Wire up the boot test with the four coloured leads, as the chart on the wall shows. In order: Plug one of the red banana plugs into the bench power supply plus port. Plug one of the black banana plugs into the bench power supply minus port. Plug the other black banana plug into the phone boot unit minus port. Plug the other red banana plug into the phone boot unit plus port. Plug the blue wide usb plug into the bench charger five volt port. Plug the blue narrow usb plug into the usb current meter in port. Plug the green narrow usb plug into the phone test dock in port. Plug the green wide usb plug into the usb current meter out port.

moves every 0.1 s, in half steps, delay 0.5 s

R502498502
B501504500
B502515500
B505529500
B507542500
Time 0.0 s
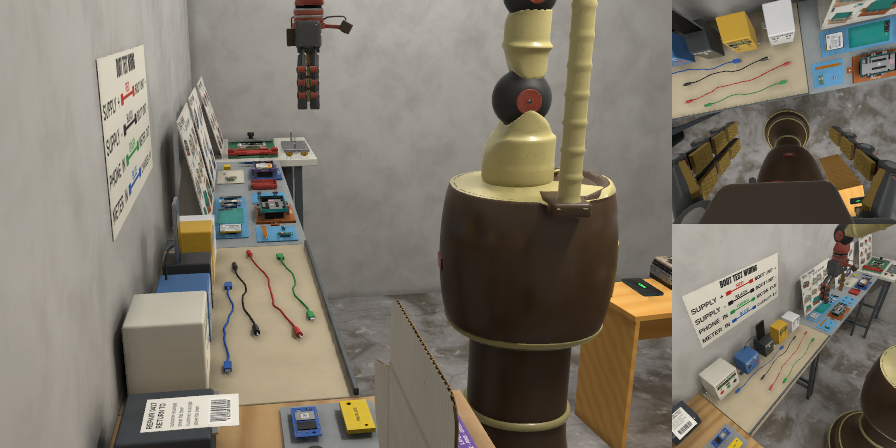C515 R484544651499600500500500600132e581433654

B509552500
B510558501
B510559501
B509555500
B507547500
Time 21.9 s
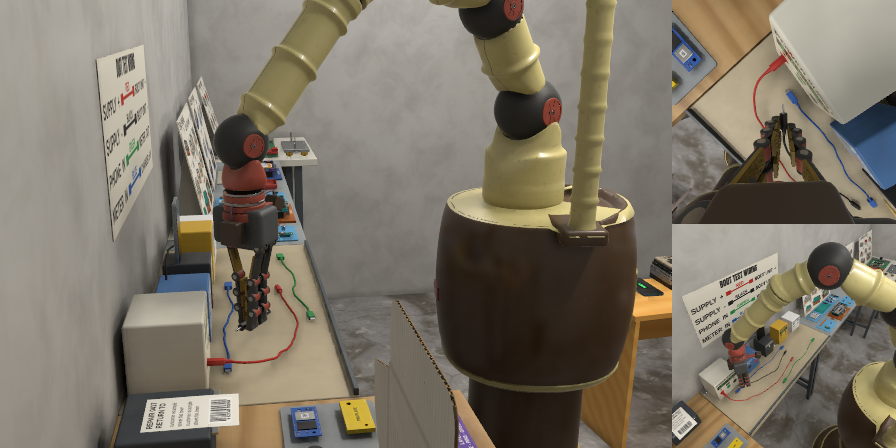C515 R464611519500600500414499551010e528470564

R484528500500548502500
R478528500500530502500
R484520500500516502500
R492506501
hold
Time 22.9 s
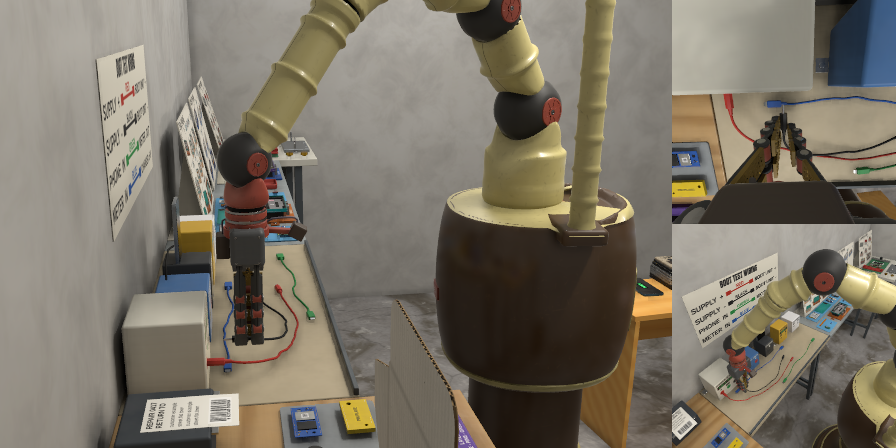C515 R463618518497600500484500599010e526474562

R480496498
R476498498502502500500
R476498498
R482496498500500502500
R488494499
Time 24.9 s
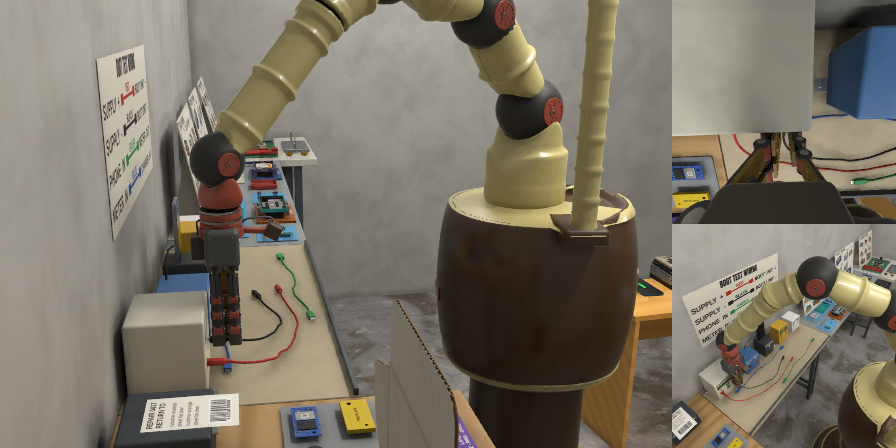C515 R454617517499600501484499599010e521479561

R492492499
R498494500
R504496502
R508498501
R508496503
R508496503
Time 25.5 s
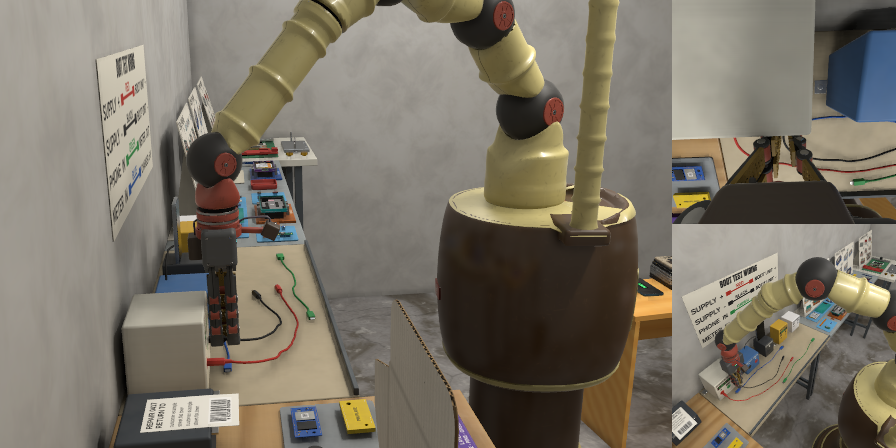C515 R454617517500600501484499599010e520480561

hold
hold
R504494502
hold
hold
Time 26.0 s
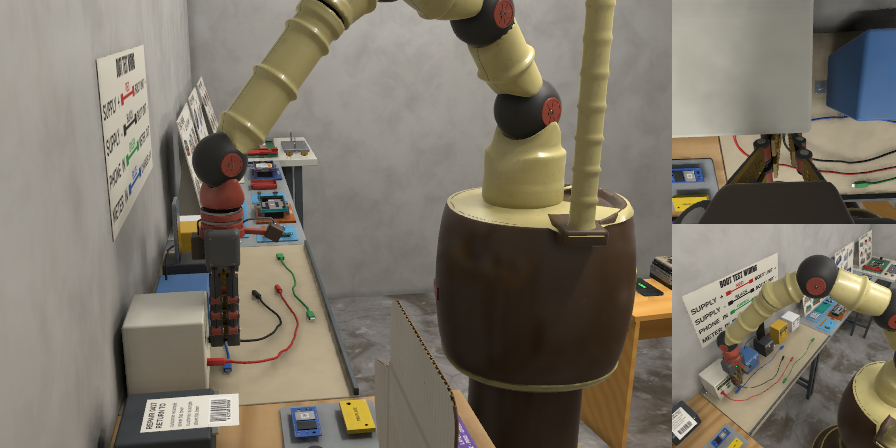C515 R454618517497600500485500599010e522478561

hold
R504496502500500500514
hold
hold
hold
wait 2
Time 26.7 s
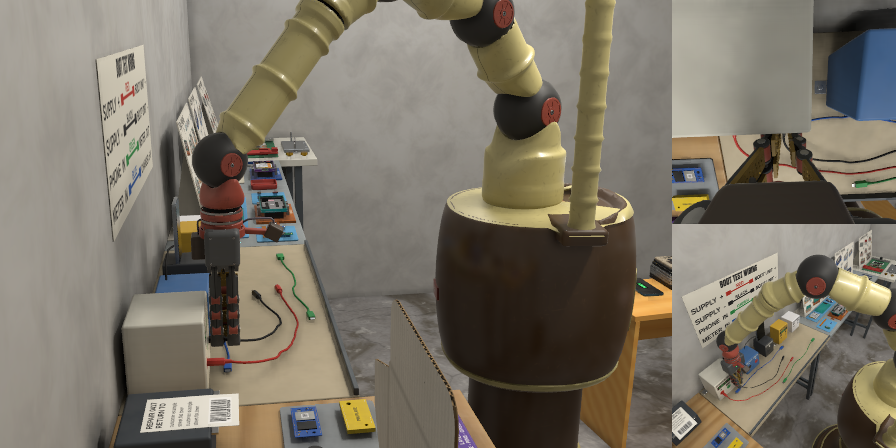C515 R454618517497600500485499599010e522478561

R504492504
R510480503500502498500
R517466510500510496500
R521450526500522496500
R520450554500534496500
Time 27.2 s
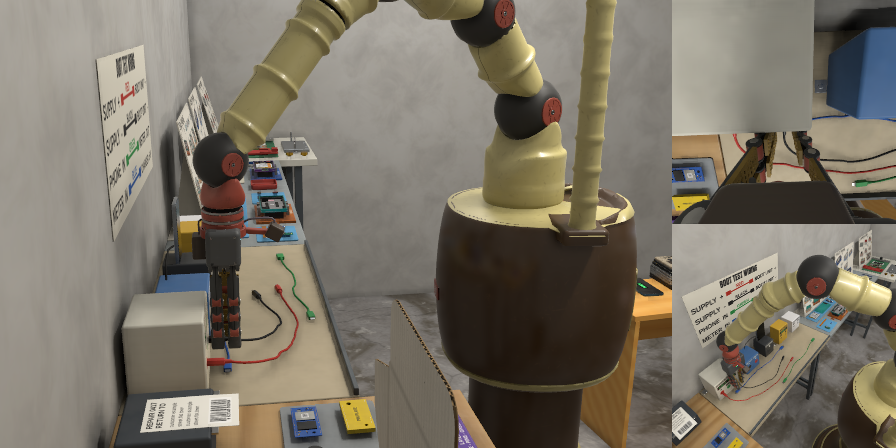C515 R454617517497600500485499599024e522478561

R515468589500548498500
R508492614500558498500
R505502622500562500500
R503502622502562500500
R505500622502562500500
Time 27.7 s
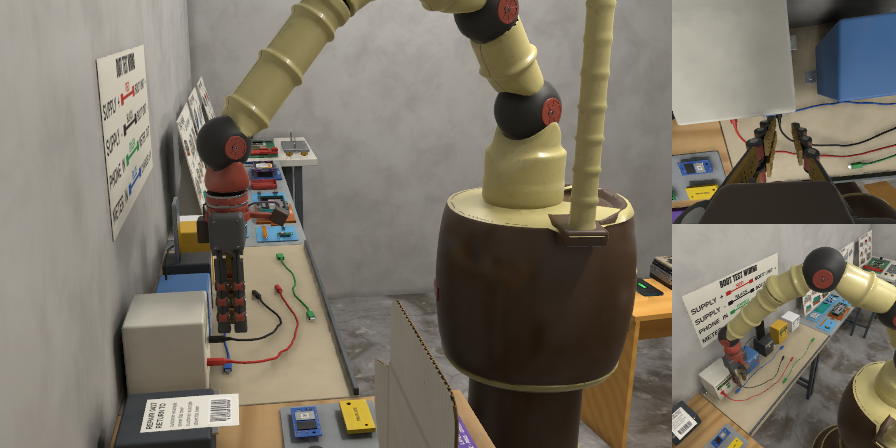C515 R457612519499600500493500600024e524473564

R505500622502562500500
R507502622502560500500
R506504612502558500500
R504514596502550500500
R504526576502542500500
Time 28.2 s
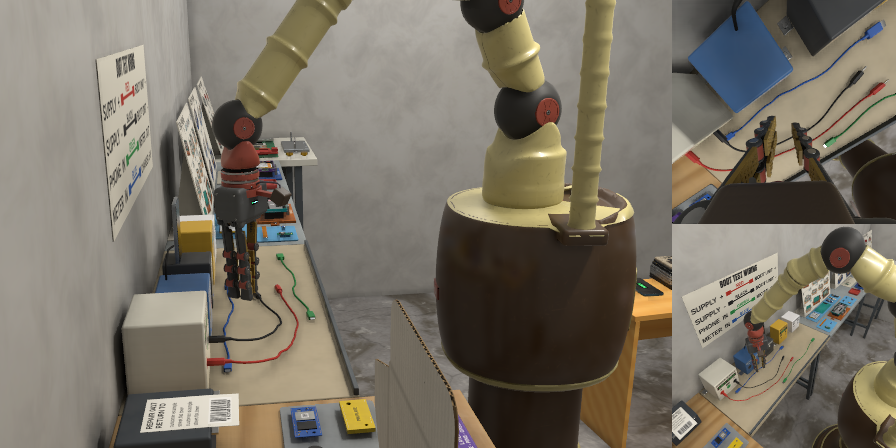C515 R459609551500600499548501588024e526465579

R503540552502530500500
R503544532502520500500
R502536516502512500500
R503520508502506500500
hold
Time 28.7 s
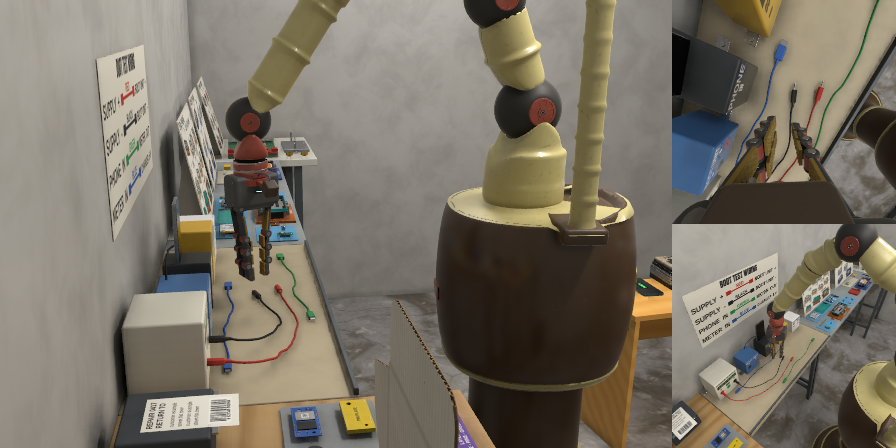C515 R459612579500600499585501553024e526462594

R502498502
hold
hold
R499506506500498502500
R497514508500494502500
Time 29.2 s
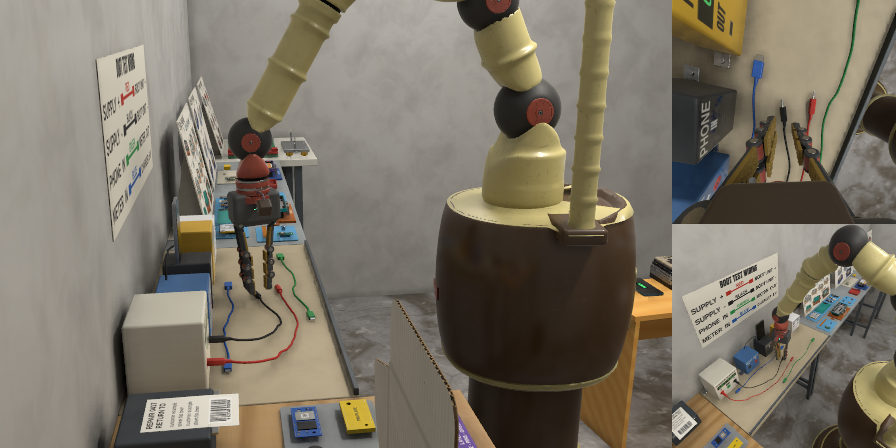C515 R459621585501600500592499540024e521467597

R499520508
R500520504
R502516502
R502510502
hold
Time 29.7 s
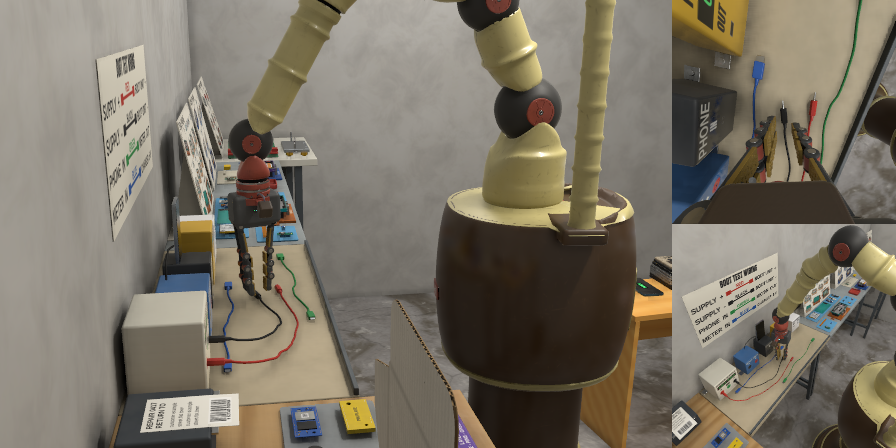C515 R459622586500600500591500541024e520468597

hold
hold
R504500502500500500476
hold
hold
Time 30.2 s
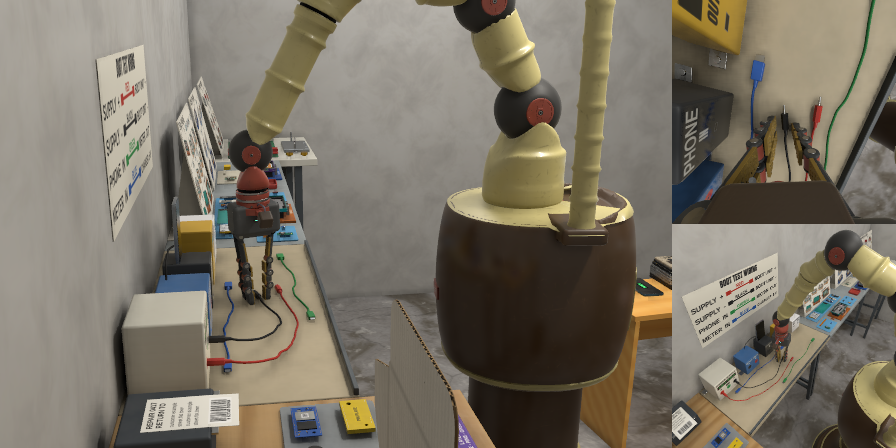C515 R459627586500600500590500543024e518471597

hold
hold
hold
R502498502
hold
hold
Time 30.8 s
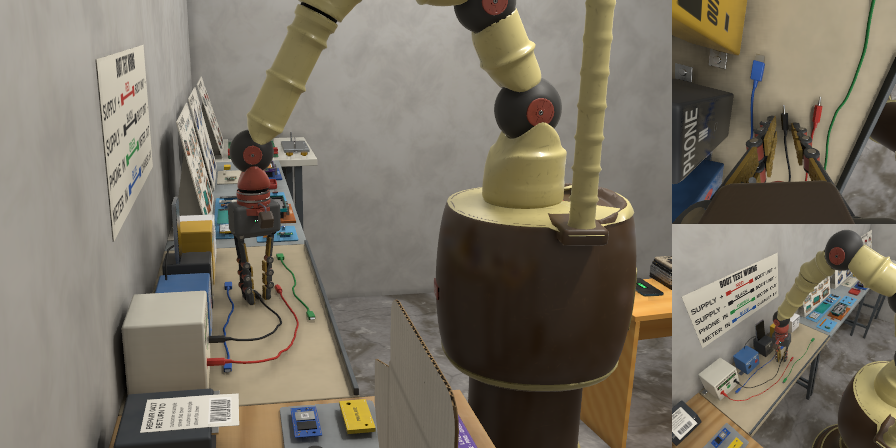C515 R459627586499600500590501543024e518471597

hold
hold
hold
R502484498500494500500
R503468492498484500500
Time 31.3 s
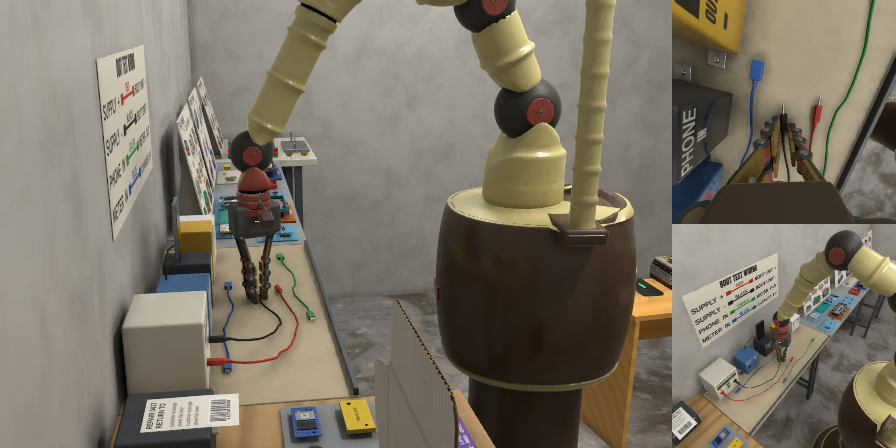C515 R459627586500600500590500543010e518471597

R504450476498466500500
R509444455500450500500
R511460431500436500500
R513482416500430500500
R515496410500426502500
R517498410500426502500
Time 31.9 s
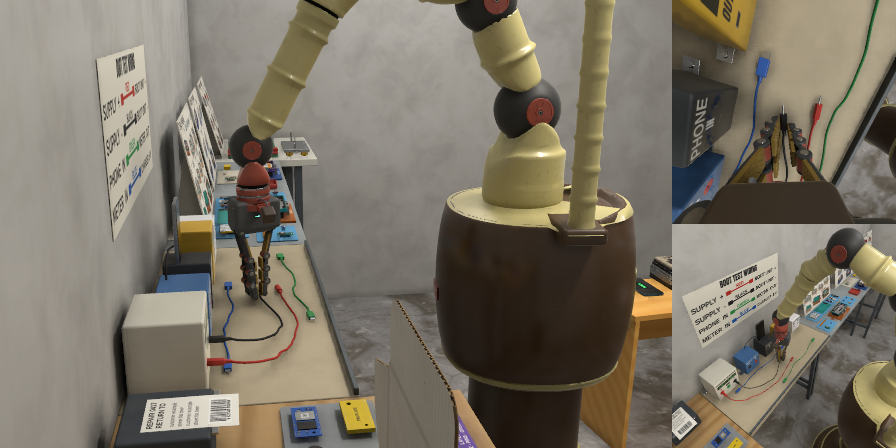C515 R459623585500600500587501550010e519469596

R519496412498426502500
R515496416498430502500
R501498432498440500500
R485500449498452500500
R477500472498470500500
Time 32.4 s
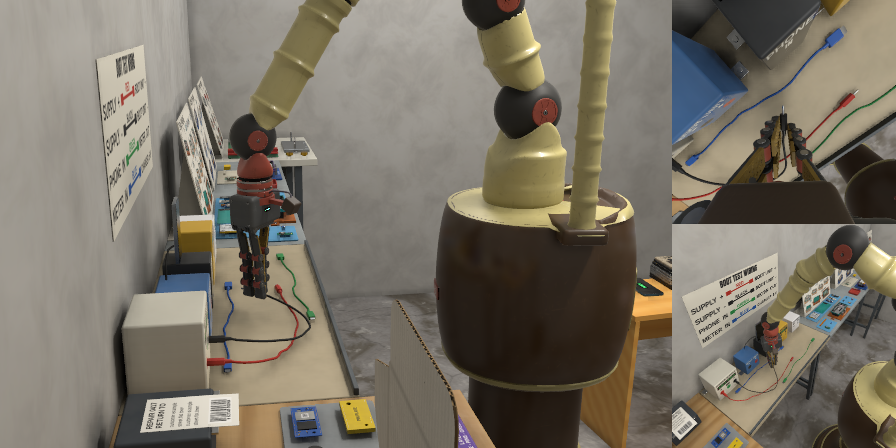C515 R462617564498600501541500591010e525465587

R477498488498484500500
R488498499
hold
hold
hold
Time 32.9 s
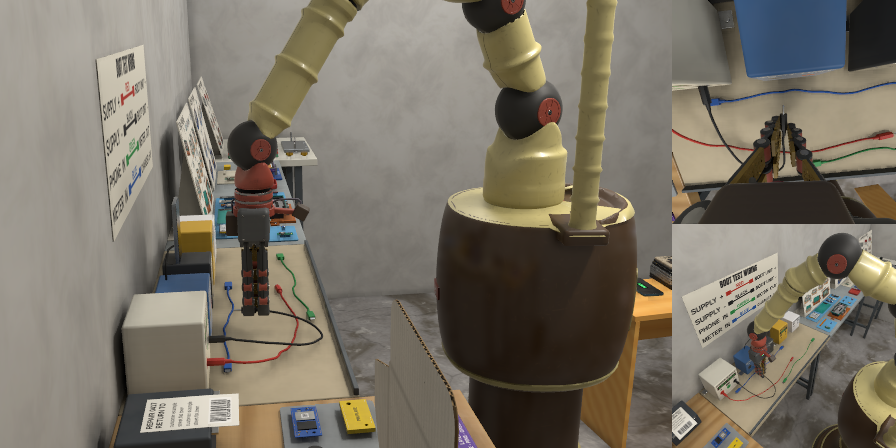C515 R462617545498600500488500599010e526468576

hold
hold
R488496499
R476496496
R472496497
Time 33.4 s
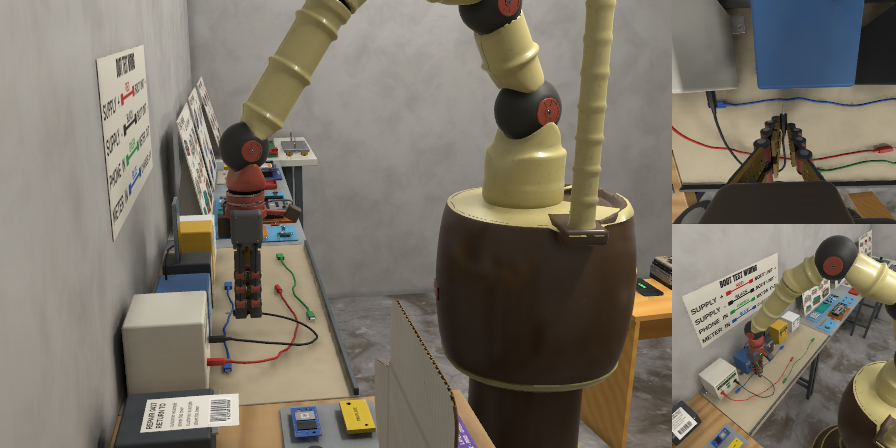C515 R460618545498600499484500599010e524469576

R476498498500500502500
R482494498
R488494499
R494496501
hold
hold
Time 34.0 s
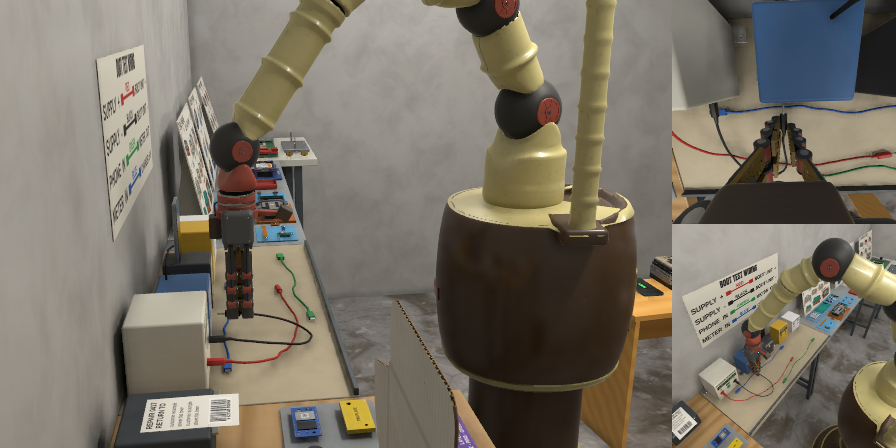C515 R455618544498600500484500599010e522471575

R492496501
R486494499
R482492498
R480490498
R478490498
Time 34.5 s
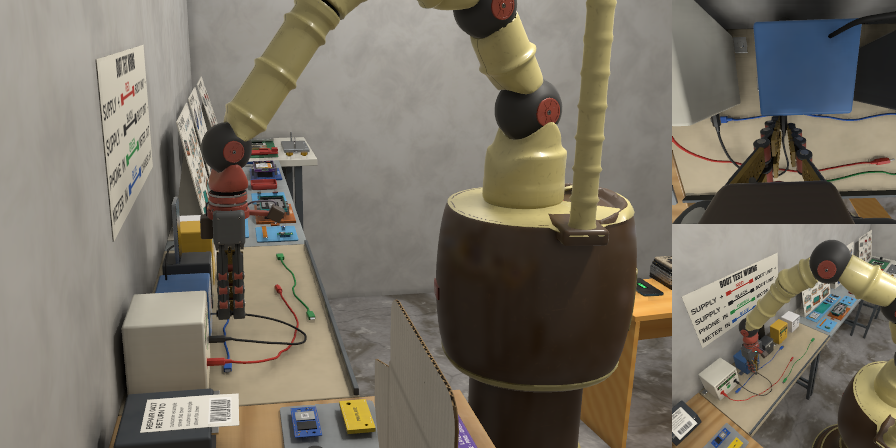C515 R453618543497600500484500599010e521472575

R474490497
hold
hold
R490492499
R498496500
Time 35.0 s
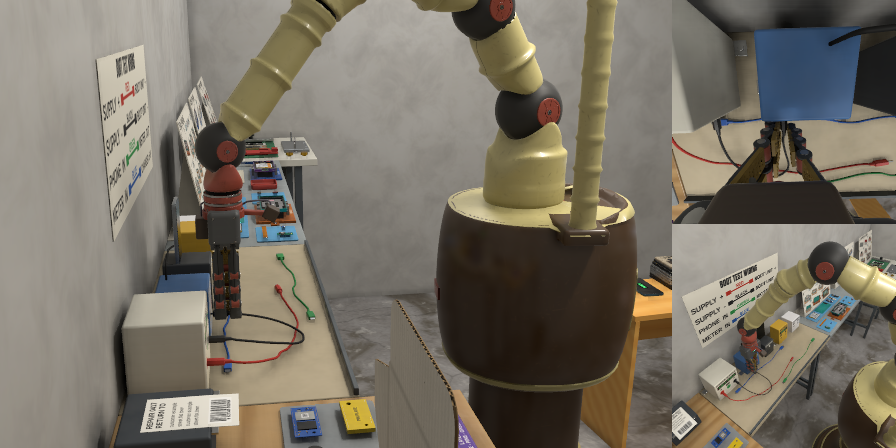C515 R451617543499600500484500599010e519474575

R502496502
R506498501
R508498501
hold
hold
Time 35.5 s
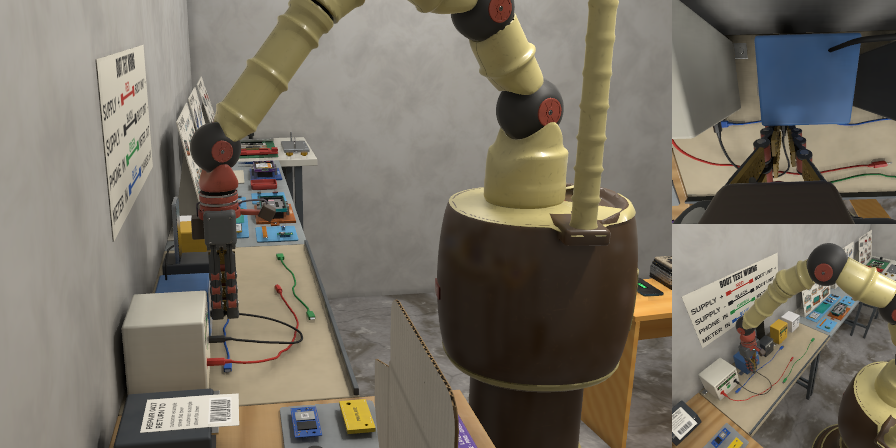C515 R450617543499600500484500599010e518475575

R506496503500500500514
hold
hold
hold
R504496502
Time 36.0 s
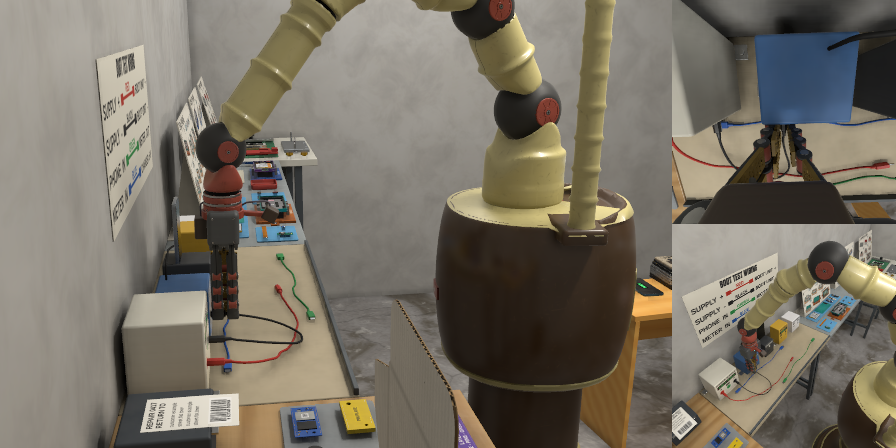C515 R450618543497600500484500599010e520473575

hold
hold
hold
R504488502500502498496
R510474503500504498500
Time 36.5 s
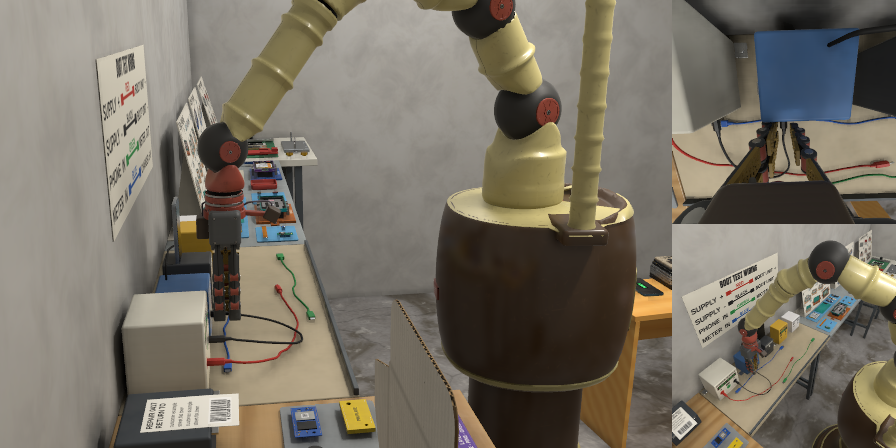C515 R451617543497600500484500599023e520473575

R520458516500516496500
R532448537500534496500
R534456561500552496500
R535478583500566496500
R534498595500574498500
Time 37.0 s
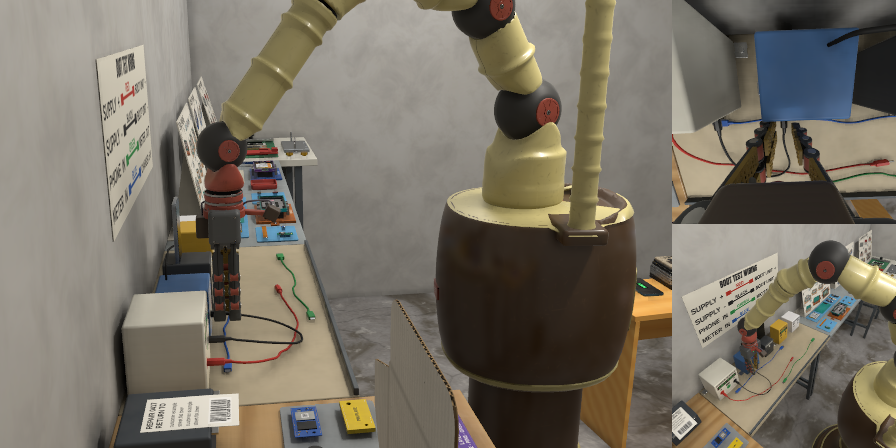C515 R451616543498600500485500599024e520473575

R532504599502574500500
R532504599502574498500
R534502599502574498500
R532504595502574500500
R532512591502570500500
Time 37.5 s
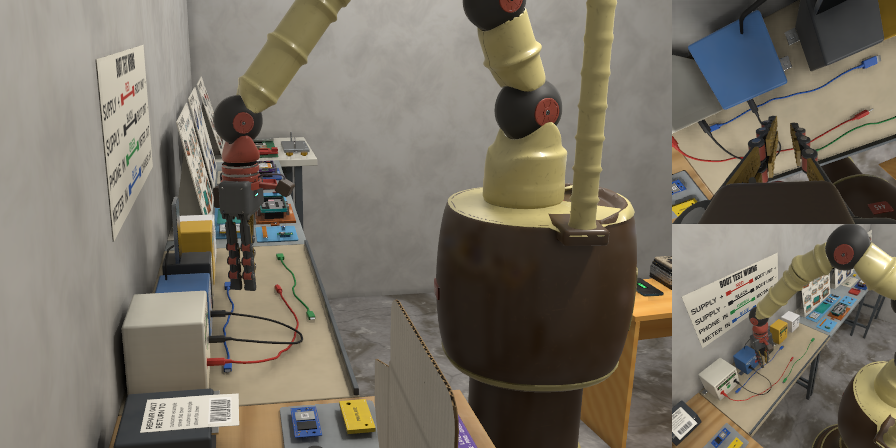C515 R459608557500600499527501596020e527464583

R526526576502560500500
R520542554502544500500
R513548531502528500500
R508538515502516500500
R505522506
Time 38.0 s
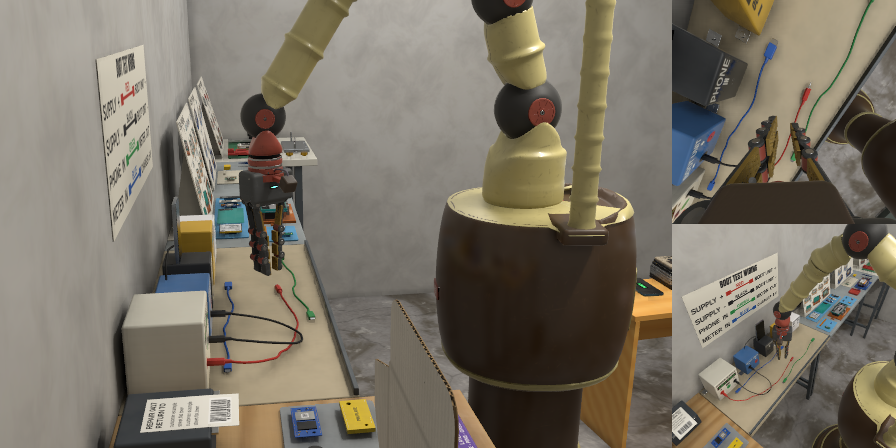C515 R466610583500600499582501557020e530459596

R504506504
hold
hold
R500496502500500500500
R498502502500500500505
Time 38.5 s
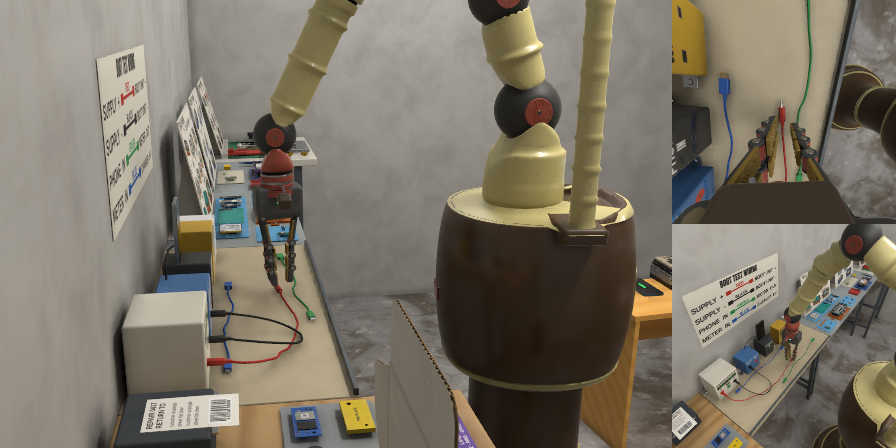C515 R470620593500600499596500530020e526463601

R494510505500502500500
R496518504
R498520504
R500518502
R502512502500500502500
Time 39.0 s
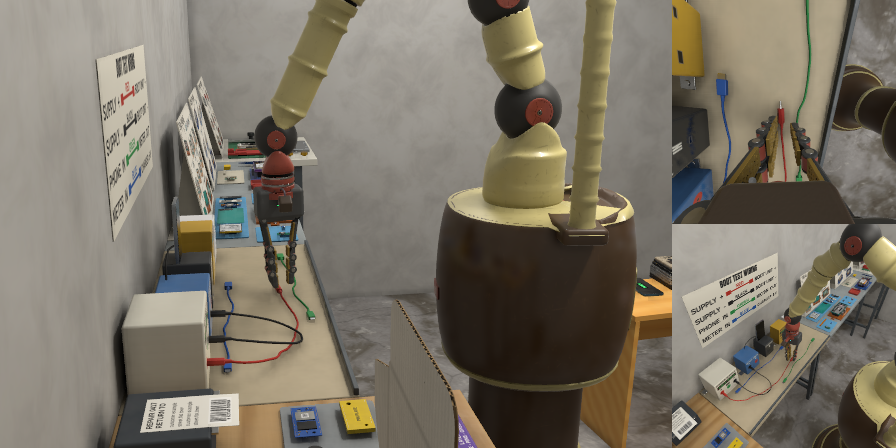C515 R470621594500600500596500529020e526464601

R502506502
hold
R502500502
R502500502500500500475
hold
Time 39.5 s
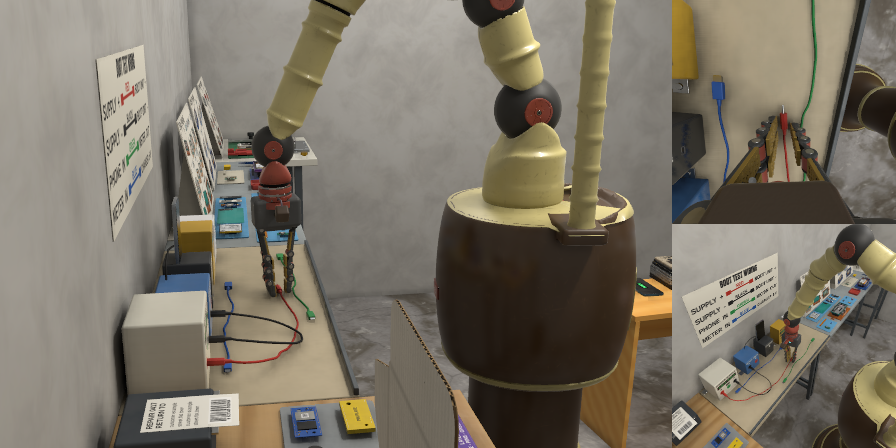C515 R469627594500600500596500528022e522467601

hold
hold
hold
hold
hold
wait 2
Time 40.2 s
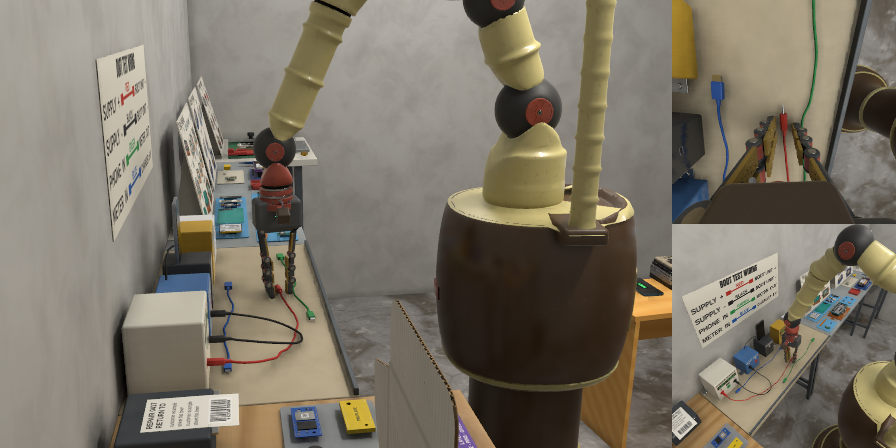C515 R469627594500600500596500528024e522467601

hold
hold
hold
hold
R504498502
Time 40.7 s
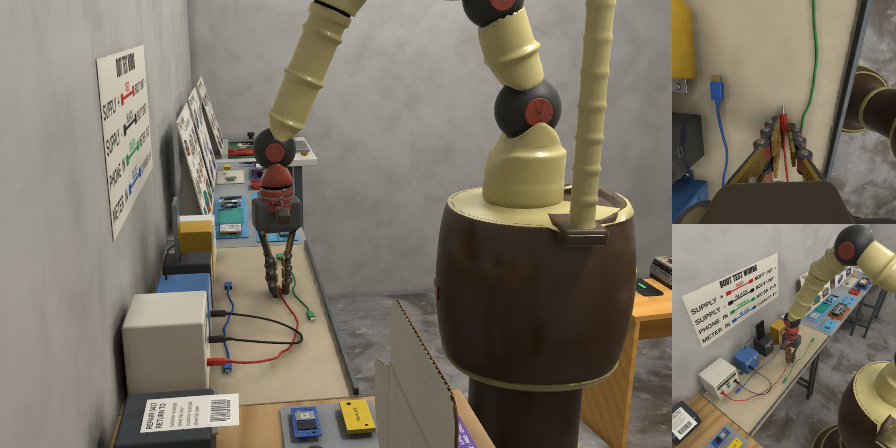C515 R469627594500600500596500528010e522468601

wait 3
R502486500500494500500
R499472494500486500500
R496454482498470500500
R495446468498456498500
R491458453500442500500
R490478443500434500500
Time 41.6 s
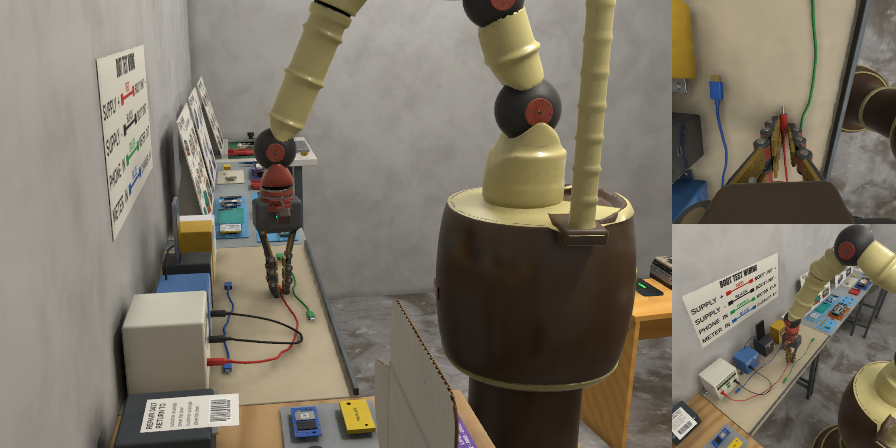C515 R469627594500600500596500528010e522467601

R491492437500430500500
R489494435500430502500
R491496433498430502500
R493496434498432502500
R491496437498432502500
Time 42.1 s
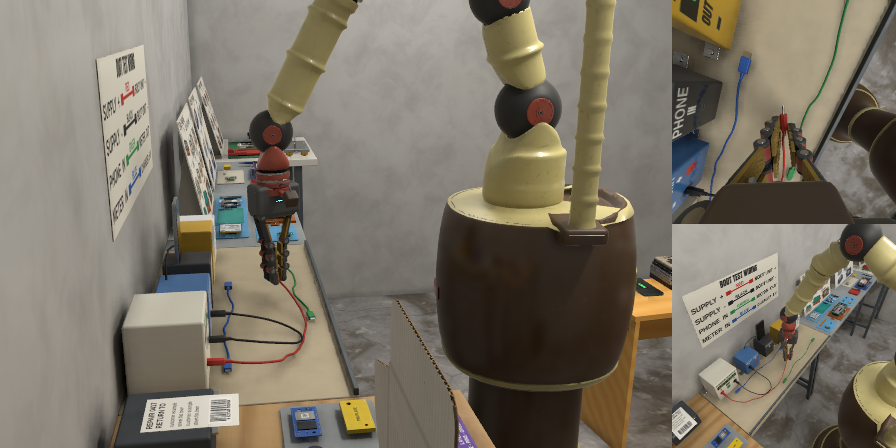C515 R468618587500600500582500557010e527462598

R488498439498434502500
R479500450498446500500
R470500465498458500500
R472500483498474500500
R479500494498486502500
